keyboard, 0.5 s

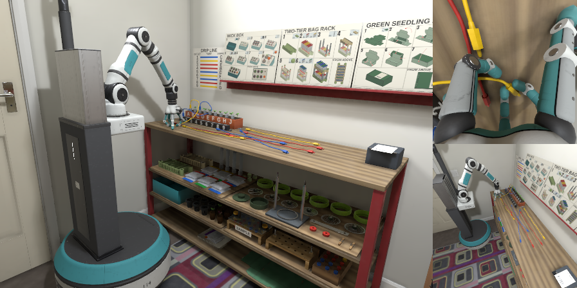R -279 393 1835, 5 100 -1, -97 5 23, 28, tips 0 -22 133, 108 -35 133, 13 17 133, -13 17 133, -113 -36 129. Base. Camera 1173, 1 27 96, 100 -2 0

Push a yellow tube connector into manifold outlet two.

> r4 w1 x16 thumb 0 6 -6 index -7 2 7 middle -4 -6 -5 ring 6 -8 -5 little 7 2 6
